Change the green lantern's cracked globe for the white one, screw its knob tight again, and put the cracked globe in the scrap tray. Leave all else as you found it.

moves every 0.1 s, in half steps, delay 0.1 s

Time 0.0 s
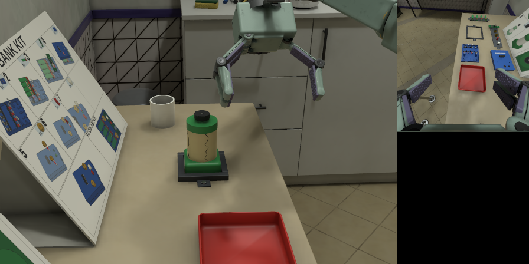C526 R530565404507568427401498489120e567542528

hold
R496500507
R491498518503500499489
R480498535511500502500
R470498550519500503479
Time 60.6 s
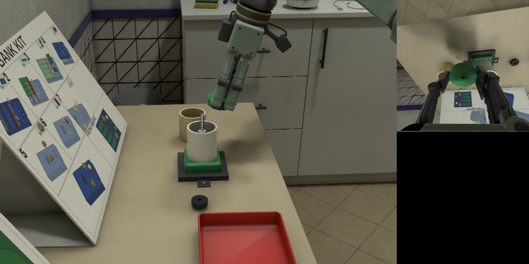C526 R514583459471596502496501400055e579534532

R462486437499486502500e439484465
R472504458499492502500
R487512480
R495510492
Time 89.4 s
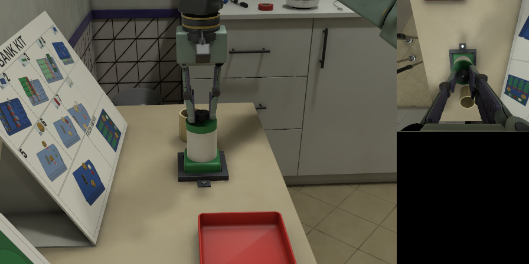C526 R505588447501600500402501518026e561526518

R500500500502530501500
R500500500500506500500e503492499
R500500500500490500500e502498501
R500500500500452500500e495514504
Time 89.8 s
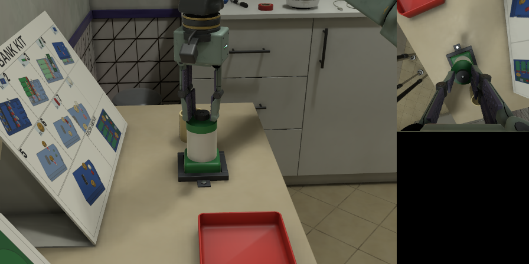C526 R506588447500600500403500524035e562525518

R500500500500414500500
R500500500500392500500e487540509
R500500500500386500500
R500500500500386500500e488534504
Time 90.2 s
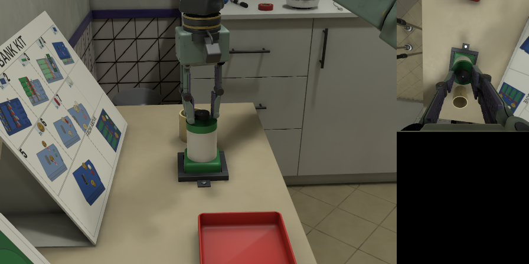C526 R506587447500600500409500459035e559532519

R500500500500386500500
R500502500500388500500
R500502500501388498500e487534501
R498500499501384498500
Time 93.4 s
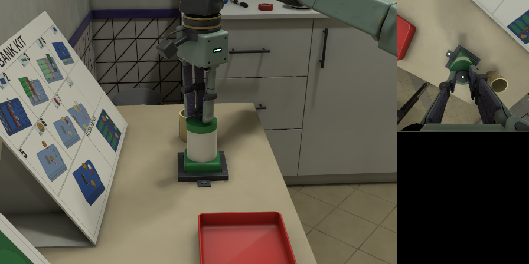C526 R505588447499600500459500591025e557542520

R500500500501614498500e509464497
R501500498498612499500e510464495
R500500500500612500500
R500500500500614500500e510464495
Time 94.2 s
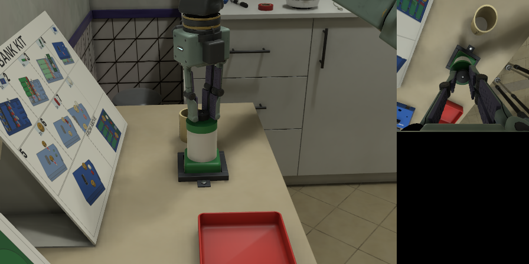C526 R505588447501600500594499535025e560530519

R500500500499614502500e501504503
R500500500499612502500
R500500500500612500500e499504502
R498500499500614500500
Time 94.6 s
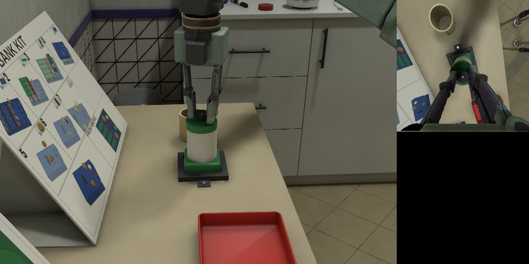C526 R506588447500600500589500454025e560530519

R498500499500612500500e497508501
R500500500502612501500
R500500500502612501500e500502500
R500500500500612500500e500500500
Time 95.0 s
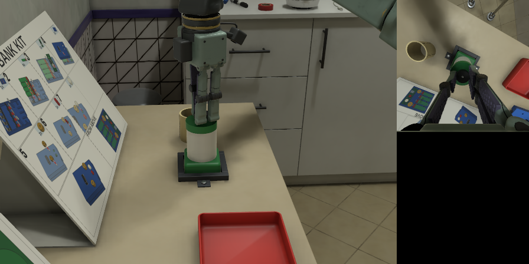C526 R506588447500600500529500404025e560530519

R500500500500616500500e502498501
R500500500500614500500e499504502
R500500500502612501500
R500500500500612500500e498502499
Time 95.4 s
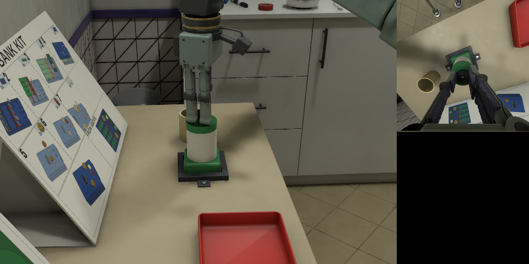C526 R506588447500600500449500414025e560530519

R500500500500612500500e500502500
R500500500500612500500e497506501
R500500500500610500500e498502499
R500500500500612500500
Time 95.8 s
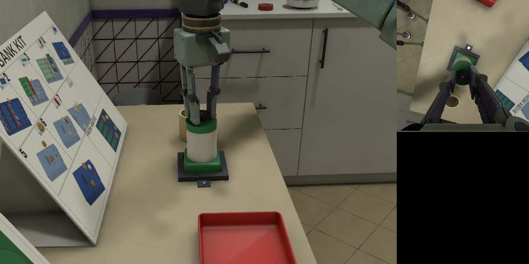C526 R505588447500600500402500478025e560531519

R500500500500606500510
R500500500501572498500
R500500500501530498500
R500500500
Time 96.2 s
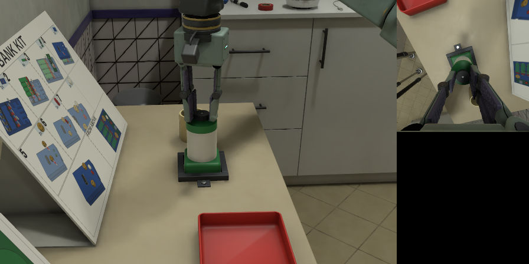C526 R505588447500600500405500530036e561527518

R500500500499490502500
R500500500499452502500e497514505
R500500500500414500500
R500500500501394498500e487534506
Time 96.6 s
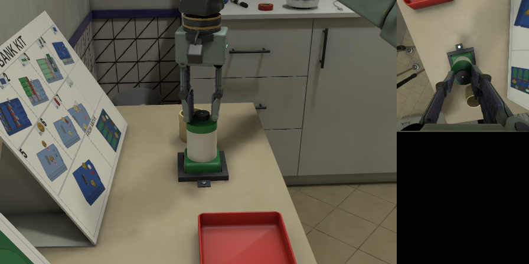C526 R505588447500600500401500489035e560530519

R500502500500388500500
R500500500500388500500e490536505
R500500500500384500500
R500500500500388500500e490530501
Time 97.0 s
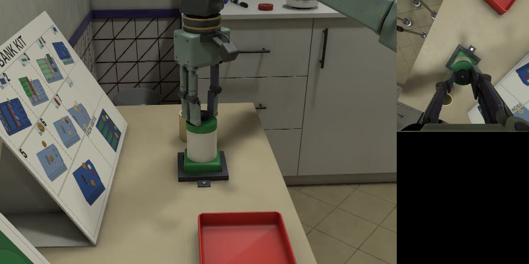C526 R505588447500600500432500426035e558538520

R500502500500386500500
R500500500501386498500e489524498
R500500500500386500500e500500500
R500500500500386500500e501492498
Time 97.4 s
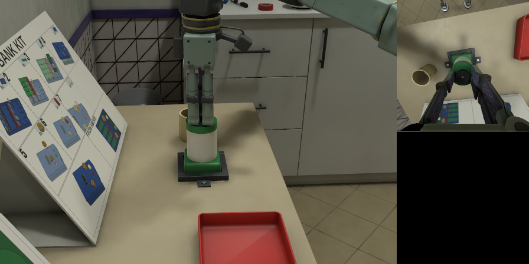C526 R505588447500600500519500402035e556542520

R502500501500384500500
R500500500500388500500e502496501
R498500499500386500500e501490498
R500498500502386501500e497502498
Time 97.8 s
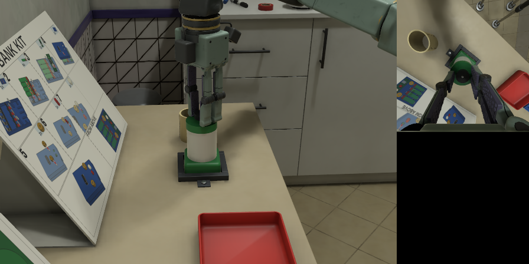C526 R505588447500600500578500438035e556541520

R500502500500386500500e502498501
R500502500500386500500e503496502
R500498500500386500500e497510501
R500500500500386500500e502498501
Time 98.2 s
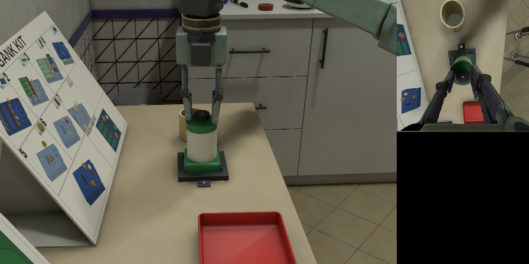C526 R506588447500600500599500516035e556543520

R500500500500386500500e501492498
R500500500500388500500e499508502
R500500500500384500500e502498501
R500500500500386500500e501494498
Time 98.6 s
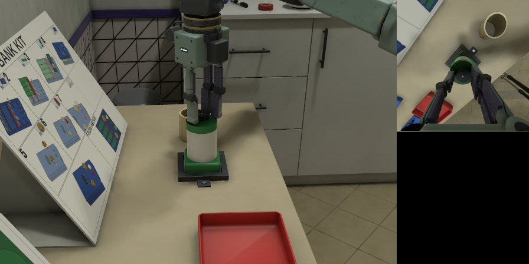C526 R505588447500600500555500583035e556542520

R500498500500386500500e499508502
R500500500500386500500e502498501
R500502500500388500500e501494498
R500500500500386500500e497512501
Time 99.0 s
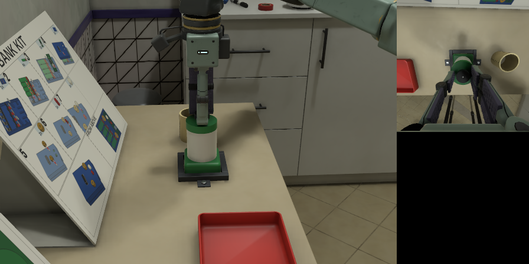C526 R506588447500600500476500597035e556542520

R500500500500394500482
R500500500500434500500e494516498
hold
hold
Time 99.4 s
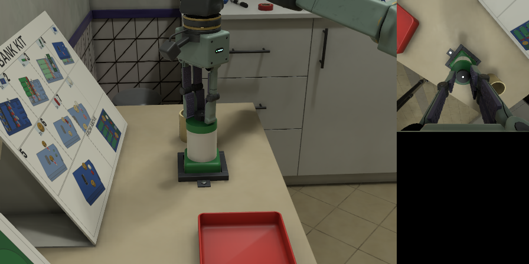C526 R506588447500600500433500574026e555545520

hold
hold
hold
R500500500500546500500
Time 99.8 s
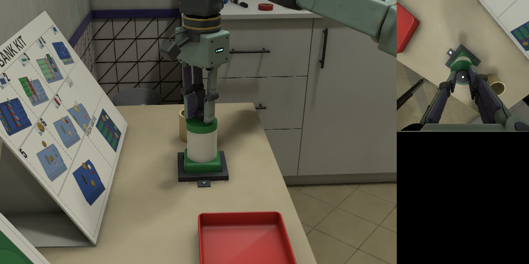C526 R506588447500600500433500574025e555545520

R500500500500590500500e507474500
R500500500500610500500
R500500500500610500500e512466500
R500500500500612500500
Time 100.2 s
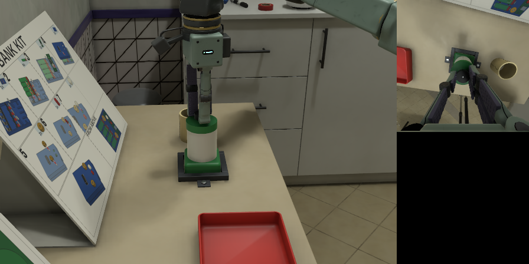C526 R505588447500600500498500600025e557540520

R500500500500612500500e511466498
R500500500500610500500e510462495
R500500500500612500500
R500500500500612500500e512464493
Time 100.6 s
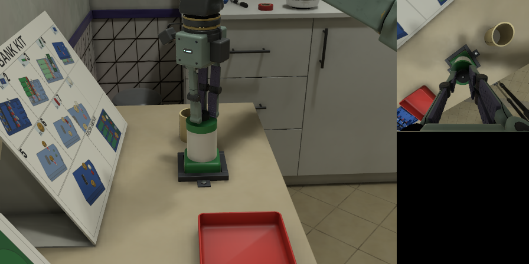C526 R505588447500600500571500570025e559533520

R500500500500610500500e504488498
R500500500500612500500
R500500500500610500500e497506501
R500500500500612500500
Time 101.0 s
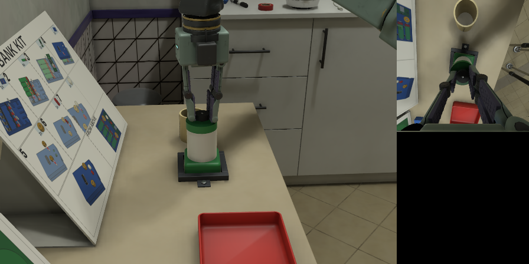C526 R505588447500600500600500497025e560531519

R500500500500610500500
R500500500500612500500e500500500
R500500500500612500500
R500500500500610500500e497506501
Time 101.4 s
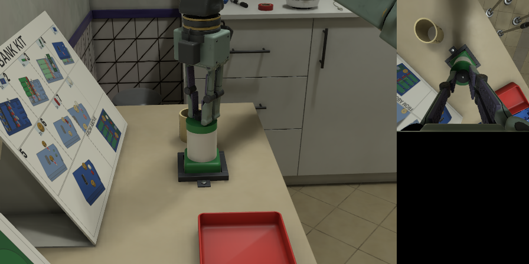C526 R505588447500600500568500427025e560530519

R500500500500612500500e499506502
R500500500500610500500
R498500499500612500500e499504502
R498500499500614500500
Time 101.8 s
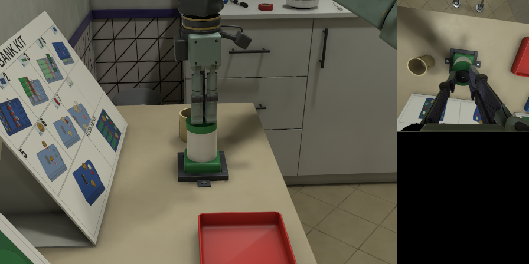C526 R506588447501600500484500401025e560530519

R498500499499610502500e499508502
R500500500501598503500
R500500500502584501500
R499500502500574500500e503490499
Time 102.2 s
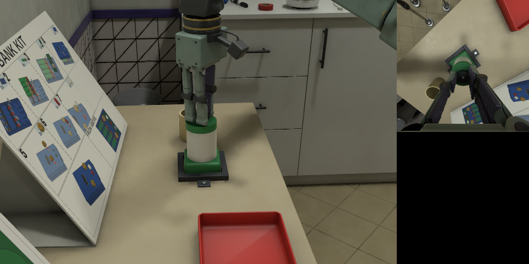C526 R506588447500600500432500427025e560529519

R499500502500574500500e497514505
R499500502500570500500
R499500502500568500500
R499500502500568500500
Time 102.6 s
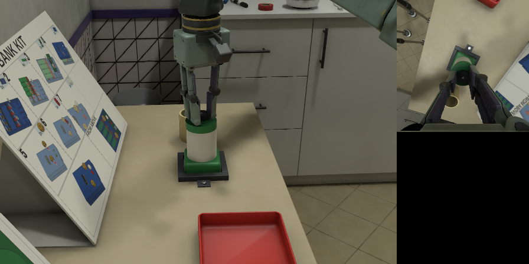C526 R505588447500600500405500467025e560530519

R501500503502564501500
R501500503502562501500
R502500501500558500500e499508502
R502500501500552500500
